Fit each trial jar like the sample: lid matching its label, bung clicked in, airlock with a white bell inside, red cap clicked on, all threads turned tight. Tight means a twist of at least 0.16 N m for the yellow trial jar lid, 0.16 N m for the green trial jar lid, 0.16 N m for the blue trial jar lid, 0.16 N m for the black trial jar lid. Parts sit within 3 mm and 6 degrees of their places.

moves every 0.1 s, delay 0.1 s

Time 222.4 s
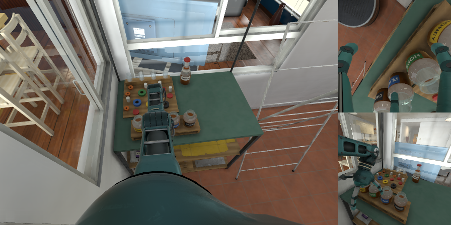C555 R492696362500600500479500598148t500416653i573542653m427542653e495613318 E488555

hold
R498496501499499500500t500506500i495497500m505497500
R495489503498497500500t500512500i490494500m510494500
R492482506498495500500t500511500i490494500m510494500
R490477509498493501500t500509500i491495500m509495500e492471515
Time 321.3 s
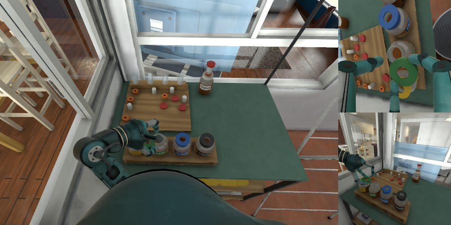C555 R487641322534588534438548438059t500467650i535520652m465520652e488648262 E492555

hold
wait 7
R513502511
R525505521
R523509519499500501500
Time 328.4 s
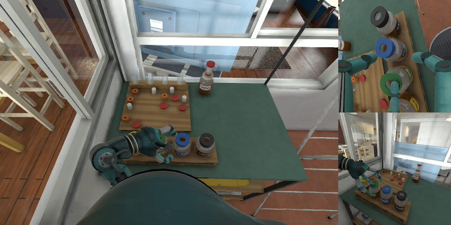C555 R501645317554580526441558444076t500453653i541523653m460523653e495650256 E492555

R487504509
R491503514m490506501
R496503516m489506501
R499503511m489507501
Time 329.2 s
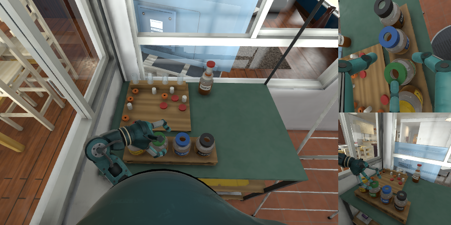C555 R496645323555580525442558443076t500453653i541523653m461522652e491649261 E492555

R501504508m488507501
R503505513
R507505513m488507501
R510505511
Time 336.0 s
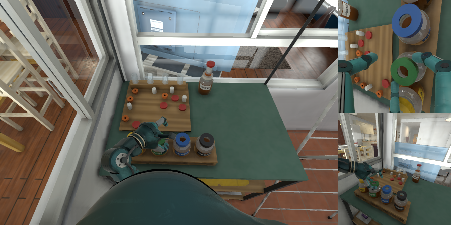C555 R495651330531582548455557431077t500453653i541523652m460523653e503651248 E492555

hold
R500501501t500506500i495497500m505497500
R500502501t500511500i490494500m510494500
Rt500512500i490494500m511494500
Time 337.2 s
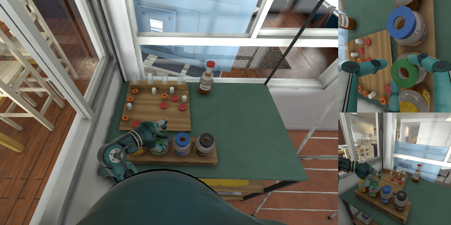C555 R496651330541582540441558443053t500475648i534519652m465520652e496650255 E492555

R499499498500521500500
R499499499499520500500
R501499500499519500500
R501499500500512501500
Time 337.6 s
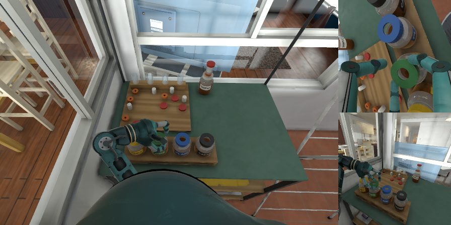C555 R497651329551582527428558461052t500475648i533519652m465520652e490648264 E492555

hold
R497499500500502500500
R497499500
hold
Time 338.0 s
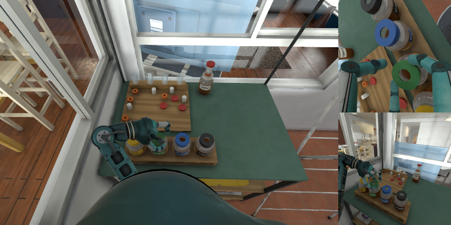C555 R498651329553582523426558466052t500475648i533519652m466520652e489648265 E492555

hold
hold
R498498500t500498501i484491494m518490494
Rt500491503i493496498m509495498
Rt500480504i505503500m497502500
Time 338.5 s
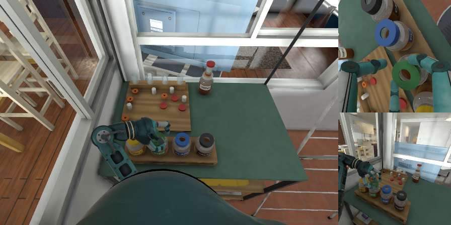C555 R498651329553582523426558466052t500474649i533519652m466520652e489648265 E492555

Rt500477503i511506500m491505500
Ri511507500m490506501
Ri509505500
Ri503502500m497502500
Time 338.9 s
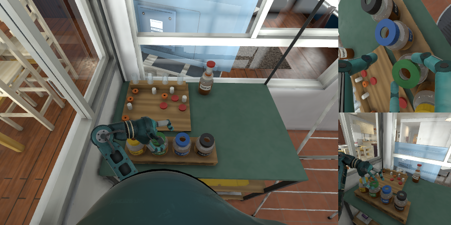C555 R498651329553582523425558466082t500451652i543525652m457525652e489648266 E492555

hold
hold
hold
R499488500
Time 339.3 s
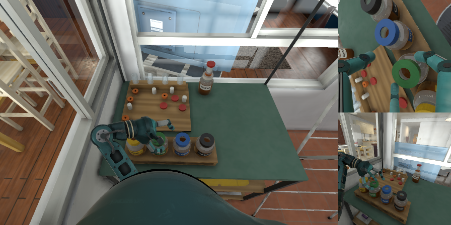C555 R497651329553582523425557467085t500450652i545526652m456525652e489648266 E492555

R499476500
R495473503500496501500
R491477507499491501500
R485484511499487501500
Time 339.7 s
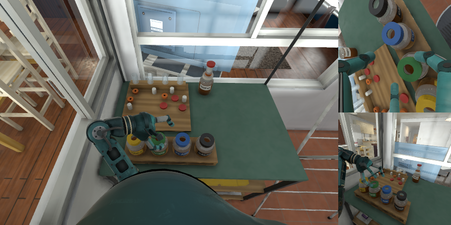C555 R496642330551582525426557463085t500450652i545526652m456525652e485646270 E492555

R480492515499484501500
R478499517499483501500
R477503517500483501500
R477507517500483502500
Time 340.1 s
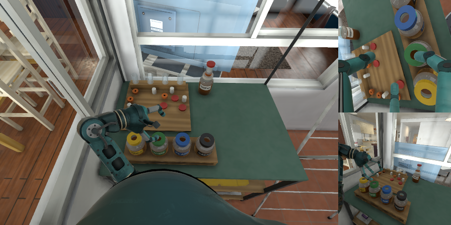C555 R487639337543584535436555446085t500449652i545526652m456525652e483645271 E492555

R477510518499482502500
R477512518499482501500
R476514518499483501500
R475517519499483502500
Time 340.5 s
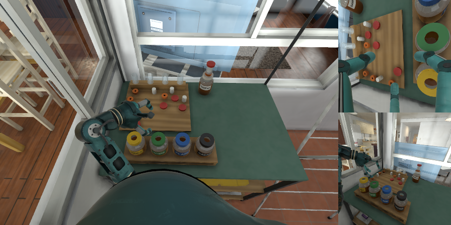C555 R476644345531585543452553430085t500449652i545526652m456525652e484646270 E492555

R475519520499482502500
R474521521498482501500
R472524522498483501500
R471527524499484501500
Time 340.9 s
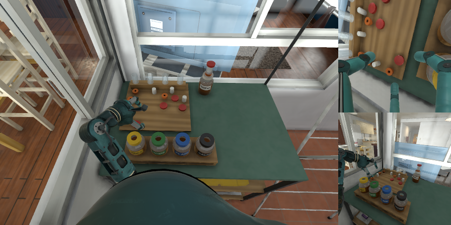C555 R464652354518587547472550418085t500449652i544526652m456525652e485646270 E492555

R470530524499484501500
R471532524499487501500
R473532523500490501500
R480527519500494501500
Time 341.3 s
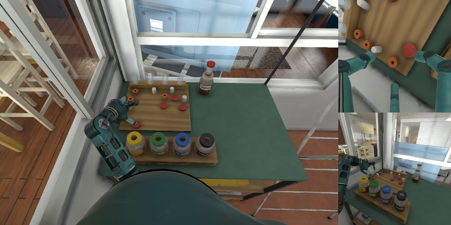C555 R450666365507588547489548413085t500449652i544526652m456525652e483644274 E492555

R489520513
R495510506
hold
hold
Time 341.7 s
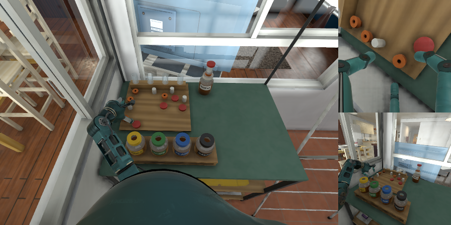C555 R446673369505588547492548412085t500449652i544526652m456525652e481643276 E492555

hold
R501510506t500503500i498499500m503499500
R501520511501499501500t500509500i493496500m507496500
R501520512t500512500i490494500m510494500
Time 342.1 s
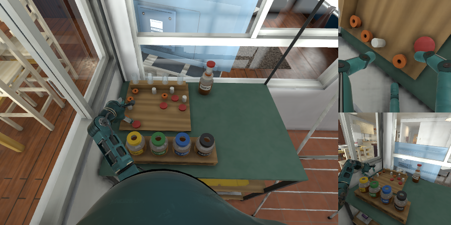C555 R446676371505588548492548413083t500451652i544525652m457525652e482643277 E492555

R501516510t500512500i490494500m510494500
R500508506t500506500i490494500m510494500
Rt500505500i496498500m504498500
Rt500504500i496497500m504498500
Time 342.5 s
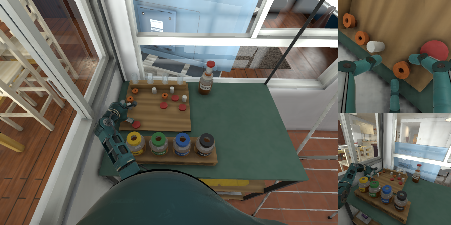C555 R446681375504587548492548413057t500463652i532518652m469518652e481642278 E492555

R501500499i497498499m503498499
Rt500501500i498499500m501499500
R501502500t500506500i495497500m505497500
R500502499t500511500i491495500m509495500
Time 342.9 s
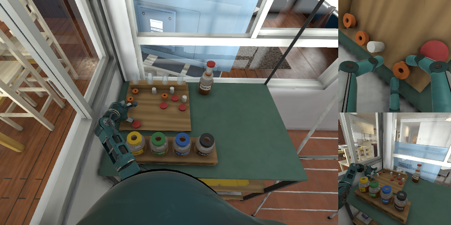C555 R446681374504587548492549413050t500467652i529517652m471517652e481643278 E492555

Rt500505500i496498500m504498500
Rt500503499i495497499m505497499
R500500500t500503498i492495497m508496497
Rt500505498i491495496m509495496
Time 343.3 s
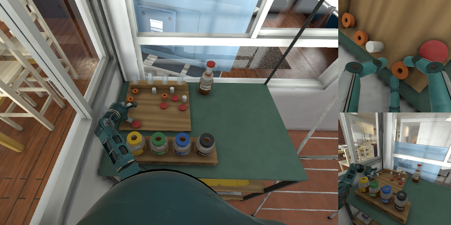C555 R446682374504587548492549413038t500474652i525514652m476514652e482643278 E492555

hold
R500499500
R500495500
R501489499
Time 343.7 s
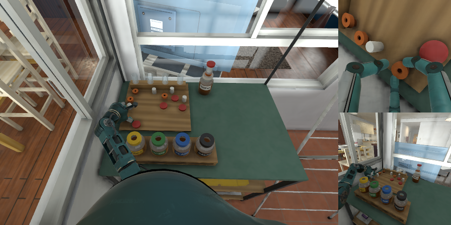C555 R446682374504587548492549413033t500479650i523513652m477513651e481643278 E492555

R503478496500501500500
R507468491500502500500
R512461483500504500500
R518459475500506499500
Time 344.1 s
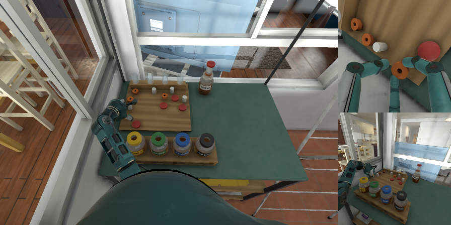C555 R448671371505587549490549413033t500479650i523513652m477513651e483644275 E492555

R522460470499508499500
R524463467499511500500
R525467465500513500500
R526469464500514499500
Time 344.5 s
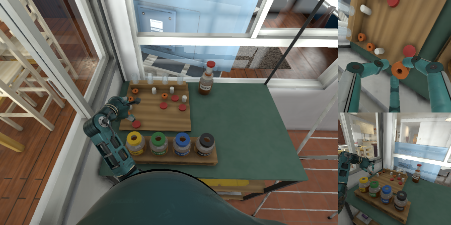C555 R458653358511587547479549415033t500479650i523513652m477513651e484646271 E492555

R528472463499516499500
R530475462499517499500
R531478461499518499500
R531482462499520499500
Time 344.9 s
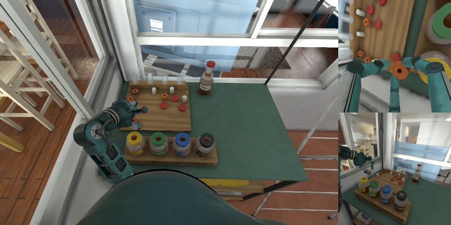C555 R471641341522587544460549423033t500479650i523513652m477513651e484646268 E492555

R532488463499520499500
R532495467499519499500
R527503478499514499500
R519509489499507499500
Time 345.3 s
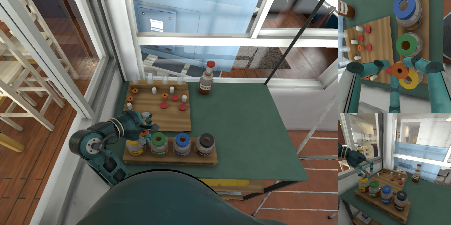C555 R485637326533587536440549436033t500479650i523513652m477513651e486647265 E492555

R510507496
R503502500500501500500
R500500501500501500500
R500500500
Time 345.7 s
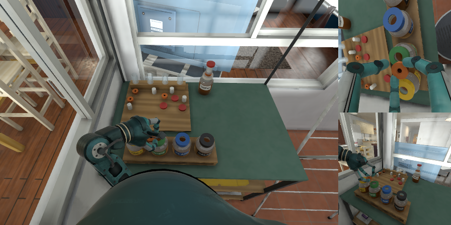C555 R489640324534588534438548438033t500479650i523513652m477513651e488648263 E492555

hold
hold
R500500500
hold
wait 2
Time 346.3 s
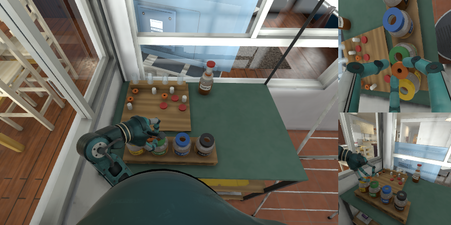C555 R489640324535588534438548438033t500479650i523513652m477513651e488648263 E492555

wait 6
R508502506
R516505512499500501500
R515509511
R510511507499500500500
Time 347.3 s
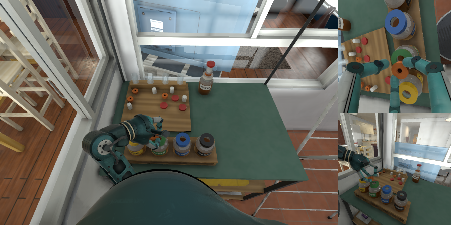C555 R493641327534588533437547438033t500479650i523513652m477513651e491649264 E492555

R504511503
R501511501
R500511500
R500510500
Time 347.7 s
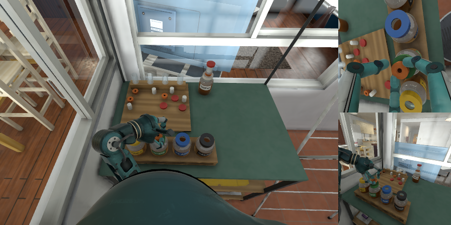C555 R495646329534588532437547438033t500479650i523514652m477513651e494649261 E492555

R500506500
hold
hold
hold
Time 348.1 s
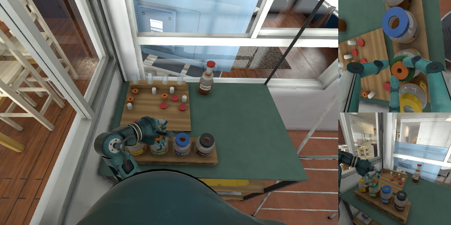C555 R495649329534588532438547438034t500479650i524514652m476514651e494650260 E492555

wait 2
Rt500499500i493496498m507496498
R500501500t500495501i498499499m502499499
Rt500491502i502501500m498501500
Rt500490502i504502501m496502501
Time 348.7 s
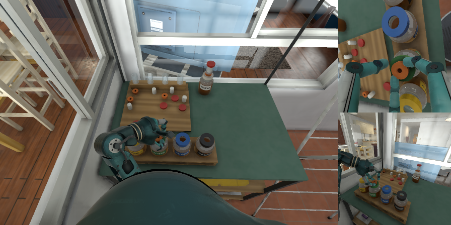C555 R495649329534588532437547438038t500474651i525514652m476514652e494650260 E492555

Ri504502501m496502501
Ri504502501m496502501
Rm496503501
R500500500i504502501
R500493500m495503501
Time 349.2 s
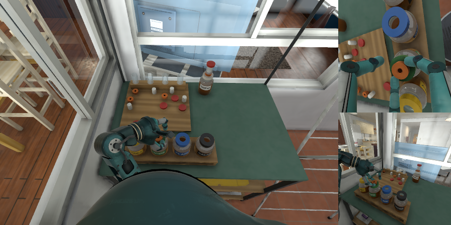C555 R495649329534588532438547438046t500468652i527516652m473515652e494650260 E492555

R500486500
R500489500i501500500m499500500
Ri499499500m502499500
hold
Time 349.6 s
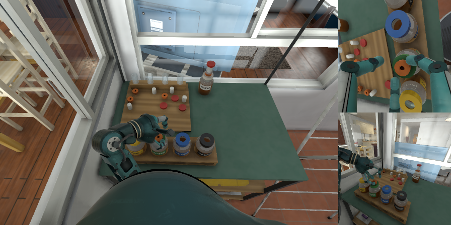C555 R495645329534588532438547438050t500468652i529517653m470517653e492649262 E492555

hold
Rt500505500i495497500m504498500
R499501500t500511500i490494500m509495500
Rt500512500i489493500m511494500
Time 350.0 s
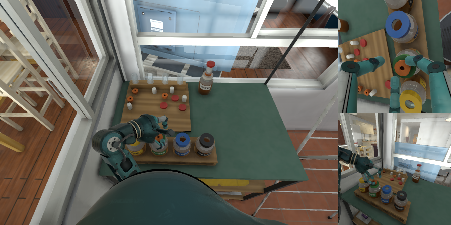C555 R495645329534588532437547438040t500472652i525514653m475515653e492649262 E492555

R499501499t500511500i489494500m511494500
Rt500503499i495497498m504498498
R500501499t500506498i491495496m508495497
Rt500501500i498499499m501499500
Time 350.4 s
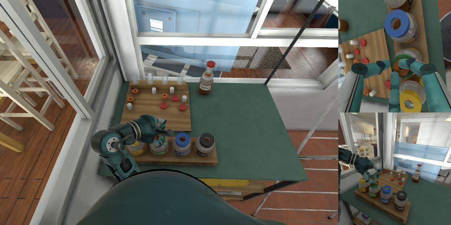C555 R495645328534588532437547438019t500482652i514508651m484509651e493649262 E492555

R499501500t500503499i496498499m504498499
R499502499t500505498i494497497m506496497
Rt500499501i501501501m499500501
Rt500501500i499499500m502499500
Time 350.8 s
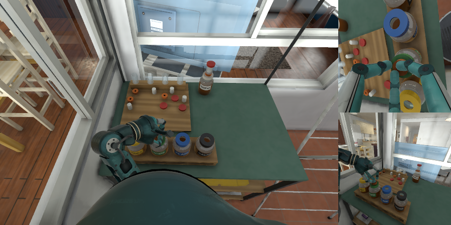C555 R494646328534588532437547438008t500486650i509505649m489506650e493649261 E492555

R499502500t500497502i505503503m497502503
R499506500t500499501
R500510499
R500515499m497502501
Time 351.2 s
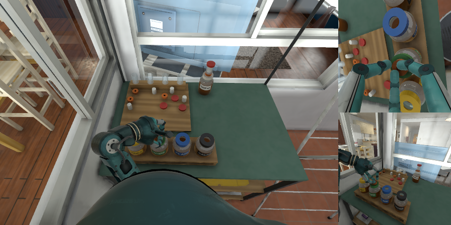C555 R494647328534588533437548438011t500484652i511506650m489506651e494649260 E492555

R500518500
R500516501i507504504m492504504
R500514501i509505506m491505506
R500508502i510506507m490506507
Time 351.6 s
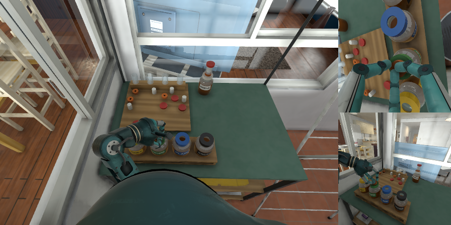C555 R494648329534588534437548439007t500484652i508505648m492505648e494650260 E492555

R500500502i511506507m488507507
R500494502i513507508m487508507
R500490501i513508506m487508506
R501492500i510506504m490506504
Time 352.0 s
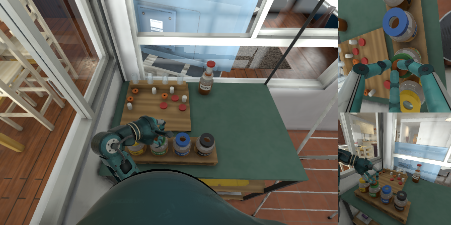C555 R494645328534588532437547438022t500484652i518510655m482511655e492649261 E492555

Ri501501500m499501500
Ri495497497m505497497
R499500500i493496497m507496497
R499500500t500498500i497498498m503498498
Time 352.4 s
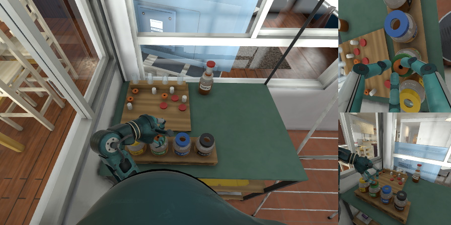C555 R494644328534588532438547438021t500484653i517510654m483510654e492649262 E492555

R500496500t500492500i504502499m496502499
R499492502t500487500i510506499m490506499
R492490513500497500500t500486500i512507500m488507500
R483491526500494500500t500490500i509505500m491505500
